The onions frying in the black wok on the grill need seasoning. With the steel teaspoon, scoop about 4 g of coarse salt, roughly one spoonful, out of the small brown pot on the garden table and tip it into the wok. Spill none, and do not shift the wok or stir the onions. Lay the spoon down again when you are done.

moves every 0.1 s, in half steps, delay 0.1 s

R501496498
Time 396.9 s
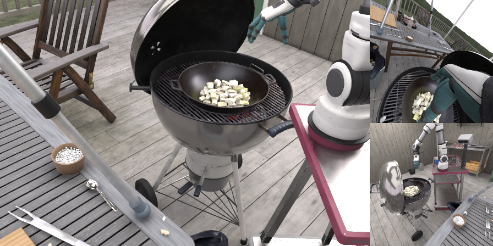C537 R578628541500600500400500500096t515488623i521606624m504606625r487607622e617513475

R501496498m500498500
Ri498500500m500481499r500489501
Ri496500500m500456485r500458494
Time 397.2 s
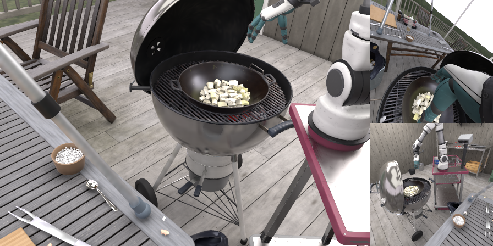C537 R578628541500600500400500500096t515488623i521606624m504600625r487604622e617513475

Ri495500500m502446462r502437467
Rm502461457r503452448
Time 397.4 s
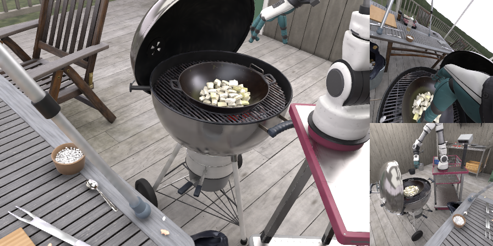C537 R578628541500600500400500500080t515488623i517606624m504559607r488560612e617513475

Ri498500500m502484471r502481459
Rr501497481
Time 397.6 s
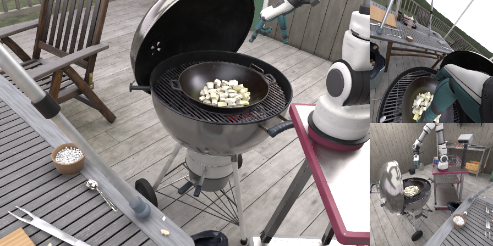C537 R578628541500600500400500500072t515488623i516604624m506545584r490540579e617513475

Rm500499494r500499493
Rt500501500i500499500m500500495r500500495
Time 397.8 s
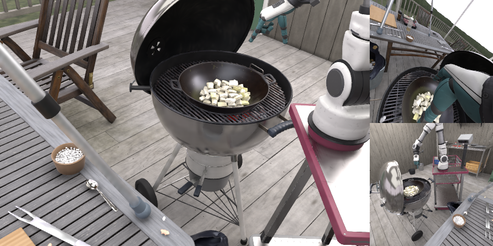C537 R578628541500600500400500500072t515488623i515605624m506543578r490540570e617513475

R497498498t500512501i500489501
R489498495500498500500t500515501i500487501
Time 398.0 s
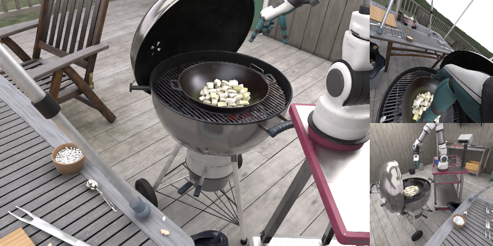C537 R578628541500600500400500500069t515489623i515604624m506543575r490540567e617513475

R473500495500494500500t500513498i500485494
R453500492502492501500t500511492i500486486
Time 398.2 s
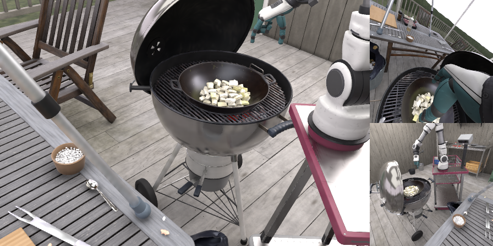C537 R576628541500600500400500499052t515501624i515593625m506543574r490540566e617513475

R434502489502490501500t501512484i501488484
R412504486499486502500t501510486i501490490
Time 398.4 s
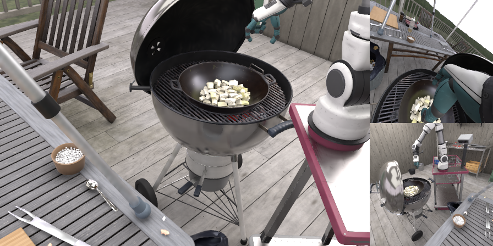C537 R567629540500600500400500494036t516511616i516580612m506543574r490540566e615513477

R397508481499484502500t500511491i501490496
R385510473501484503500t501511496i501491499
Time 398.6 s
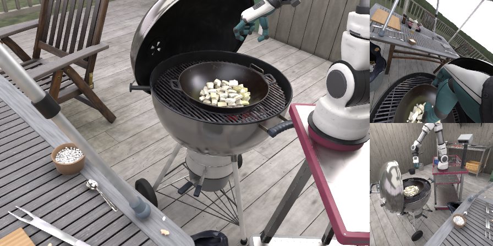C537 R559629539500600500401500490029t516516609i516575608m506543574r490540566e614514479

R383512465501482503500t501510499
R387516458501482503500t501508499i501495500
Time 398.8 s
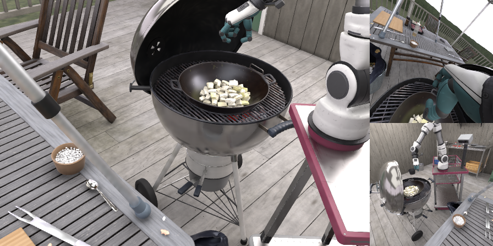C537 R546631536500600500401500484019t517523607i517569608m506543574r490540566e610515482

R388520449502484501500t499498499i500497499r500500499
R392522438502484501500t500504497i502490496m500500497r500500497
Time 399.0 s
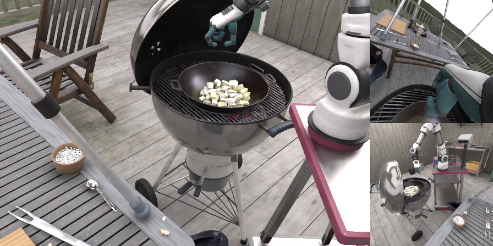C537 R533634531499600500403499477013t517527606i518567608m506543574r490540566e605516486

R405522429501484503500t501500500i500499500m500500501r500500501
R411524419499484502500t501502501m500500501r500500501
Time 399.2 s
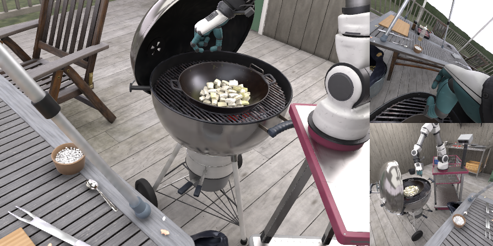C537 R522636524500600500404500471010t517528605i518562606m506543572r490540564e599518488

R420526413499486502500t500501500i500499500r500500501
R427528405501486503500t500508497i501491496m500500497r500500497
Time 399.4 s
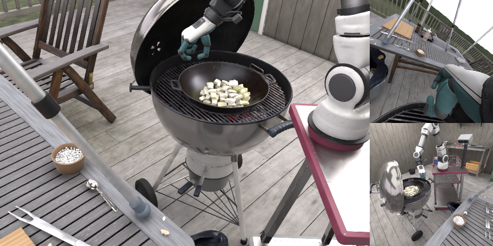C537 R512640515500600499406499465011t518528606i518564607m506543574r490540566e594520490

R435530401501486503500t500500501i500501501m500501500r500500501
R438532396499486502500i499505502m500500501r500500501
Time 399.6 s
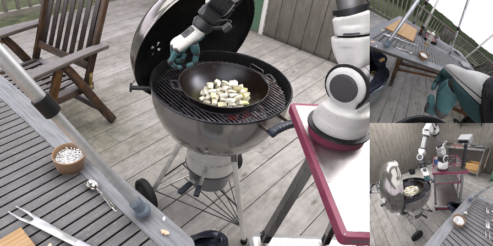C537 R504643504499600500408499460004t518532604i519559605m506543572r490540564e589521491

R442532393499488502500m500500502
R447532392501488503500t500499500
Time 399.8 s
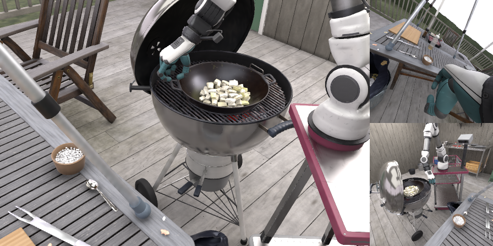C537 R497647493499600499410499456009t518529606i518564607m506543574r490540566e583524491

R451536390501486503500
R455538390499488502500
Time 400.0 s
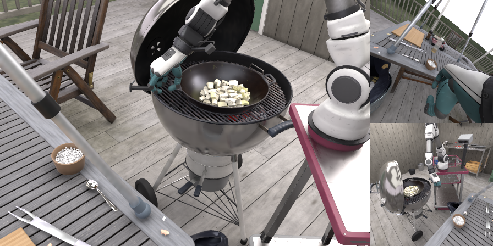C537 R490653478498600500413498450010t518529606i517565608m506543574r490540566e574528492

R459536392499488502500
R458538389499486502500
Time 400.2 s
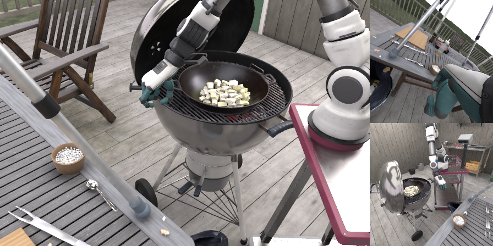C537 R487656469498600499415498447010t518529606i517565608m506543574r490540566e571530493

R456542393499488502500
R454546396499488502500
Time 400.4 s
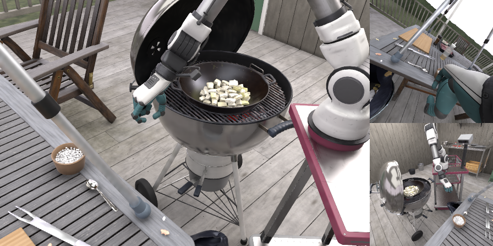C537 R482661457498600499418498443010t518529606i517565608m506543574r490540566e564535494

R449546400499486502500
R443550401499486502500
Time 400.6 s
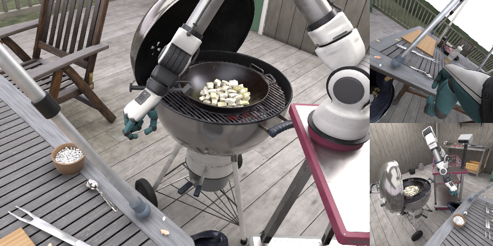C537 R477666445498600498421497439010t518529606i517565608m506543574r490540566e556543498

R446550408499488502500
R449548419499488502500
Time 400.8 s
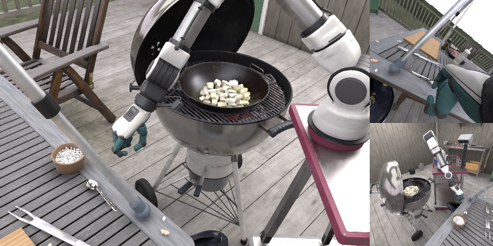C537 R471673434498600498424497435010t518529606i517565608m506543574r490540566e546551496

R457538433501490503500
R465528446501492503500
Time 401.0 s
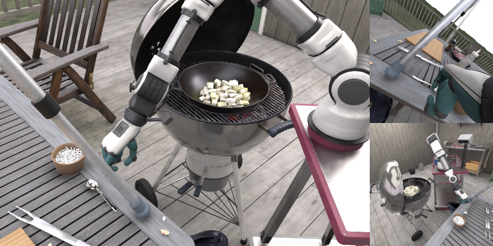C537 R464679424498600498428497431010t518529606i517565608m506543574r490540566e536558484

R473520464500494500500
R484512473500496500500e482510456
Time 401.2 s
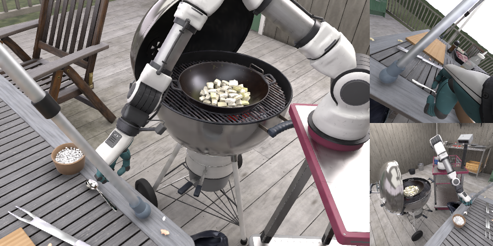C537 R462682421498600498429497430010t518529606i517565608m506543574r490540566e534559481

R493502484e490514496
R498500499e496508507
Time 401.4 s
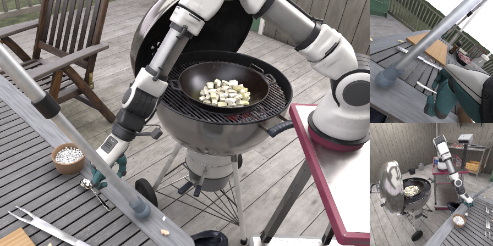C537 R460683419498600498430497429010t518529606i517565608m506543574r490540566e533560474

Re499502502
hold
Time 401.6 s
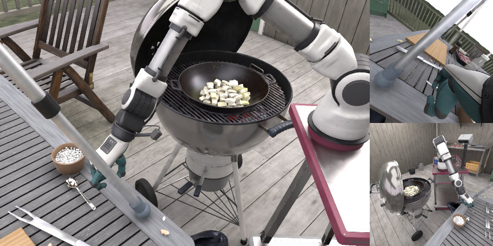C537 R460683418498600498430497429010t518529606i517565608m506543574r490540566e532561475

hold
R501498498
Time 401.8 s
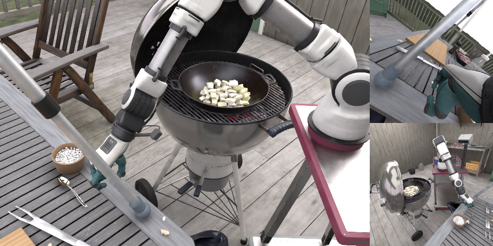C537 R460683418498600498430497429010t518529606i517565608m506543574r490540566e532561475

hold
R494498499
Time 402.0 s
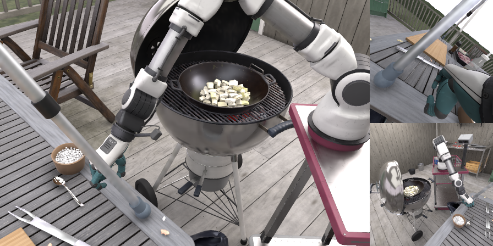C537 R460683418498600498430497429010t518529606i517565608m506543574r490540566e532561475

R481496500
R461494499500498500500
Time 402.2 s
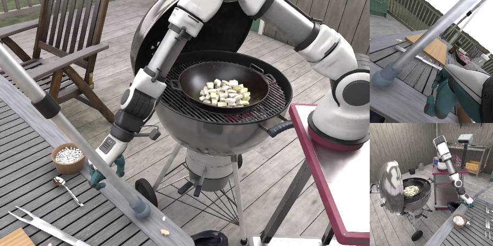C537 R459683418498600498430497429010t518529606i517565608m506543574r490540566e532561474

R439494500499496502500
R432494500
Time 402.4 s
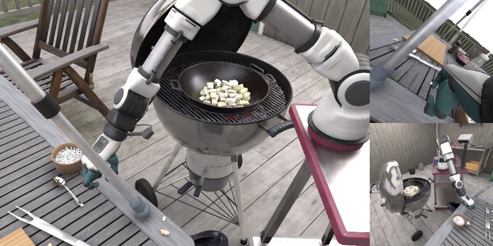C537 R451683418497600497431496428010t518529606i517565608m506543574r490540566e530562464

R431496502502498501500
R443496500502498501500
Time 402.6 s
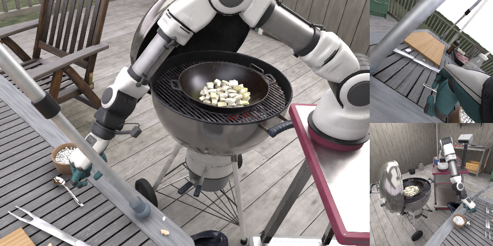C537 R443683419498600497431496427010t518529606i517565608m506543574r490540566e528565458

R465496499500498500500
R483496501
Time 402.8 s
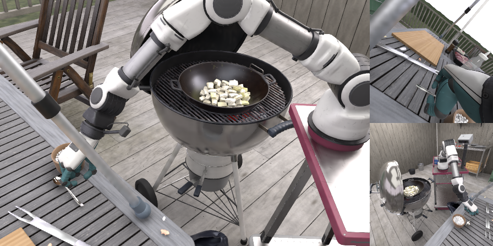C537 R439683419498600497432497427010t518529606i517565608m506543574r490540566e526568455

hold
hold
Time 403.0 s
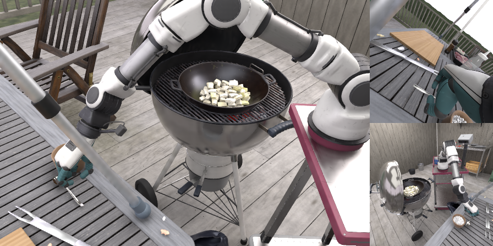C537 R438683419498600497432497427010t518529606i517565608m506543574r490540566e526568455

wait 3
R503496499
R503494499
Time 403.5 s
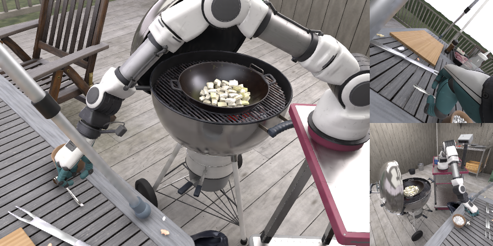C537 R438683419498600497432496427010t518529606i517565608m506543574r490540566e526568455

hold
hold
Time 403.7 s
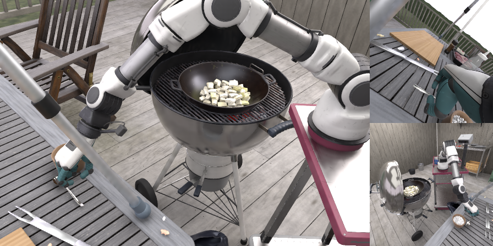C537 R438682419498600497432496427010t518529606i517565608m506543574r490540566e526568455

hold
R498504496
R495510492
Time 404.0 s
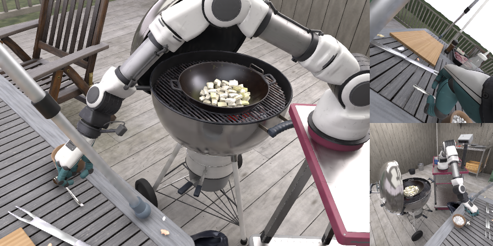C537 R438682419498600497432496427010t518529606i517565608m506543574r490540566e526568455

R492522486499502502500e489524491
R488528481498504503500
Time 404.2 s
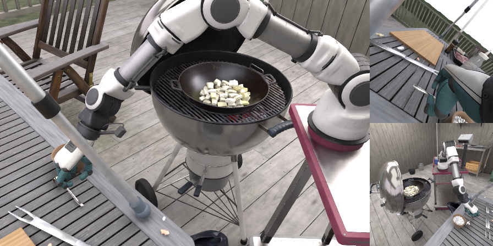C537 R438684418498600497432496427010t518529606i517565608m506543574r490540566e526570455

R490532482
R493528489
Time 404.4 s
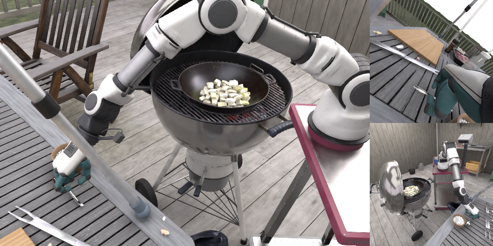C537 R436687416497600496431495428010t518529606i517565608m506543574r490540566e524573454

R496524495
R499518497
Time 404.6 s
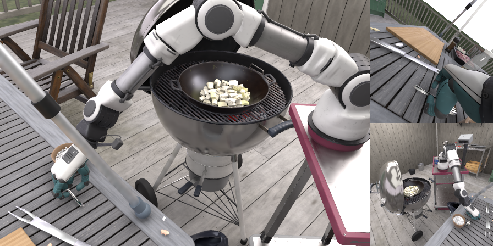C537 R435691415497600496431495428010t518529606i517565608m506543574r490540566e523576454

R501514498
R501510498
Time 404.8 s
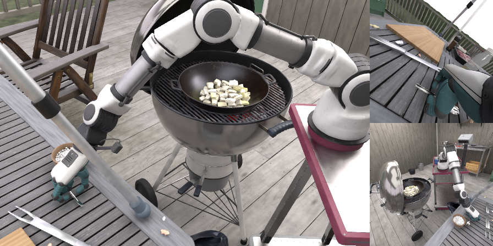C537 R435693415497600496431495428010t518529606i517565608m506543574r490540566e522578454

hold
R503502499
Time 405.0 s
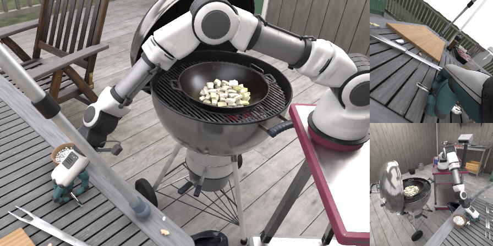C537 R435694415496600496431495428010t518529606i517565608m506543574r490540566e521579454

hold
Rt500499501
Rt500499502
R501502498
Rt500504502i501495501
Rt500504501i501495500
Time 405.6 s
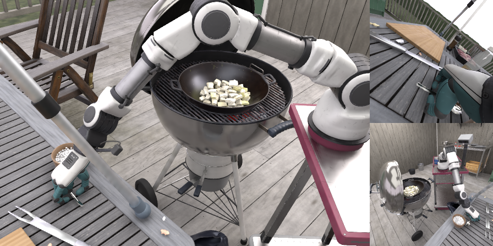C537 R435694415496600496431495428010t518530606i518565608m506543574r490540566e521579454

Ri501495500
Rt500502500i500495500
